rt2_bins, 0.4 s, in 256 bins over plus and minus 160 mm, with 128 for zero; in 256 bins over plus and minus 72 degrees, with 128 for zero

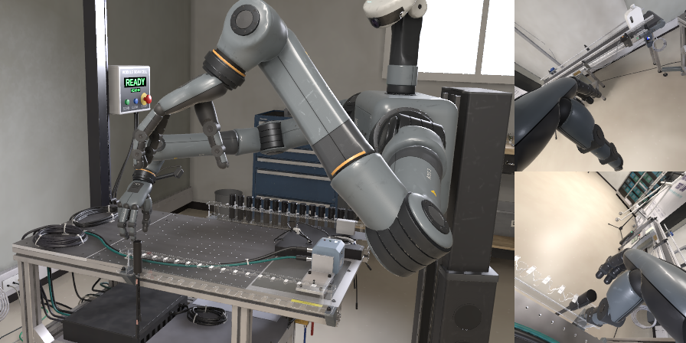R 687 -189 92, 0 1 -100, 32 95 1, 55, tips 17 11 123, 27 82 125, 6 83 124, -13 41 66. L 462 393 414, 0 0 -100, -100 0 0, 96, tips 17 13 122, 29 -106 123, 6 -107 125, -18 -107 121. Base. Camera 328 1175 570, 3 -98 -21, -100 -3 3

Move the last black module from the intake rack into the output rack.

0 128 129 103 128 128 128 199 128 140 128 127 114 128 128 115 128 128 128 128 128 128 128 128 128 128 0 128 128 128 128 128 128 128 128 128 128 128 128 128 128 128
